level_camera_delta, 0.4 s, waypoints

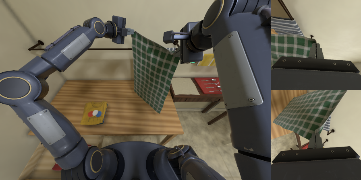R 178 185 367, 2 67 74, -6 -74 67, 2. L -22 169 592, 65 25 72, 17 -97 19, 2. Base. Head 0 49. Camera 1597, 0 75 66, 100 0 0

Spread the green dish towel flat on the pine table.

R519512500478504503498 L520513503500498500498 B500500500 E499500
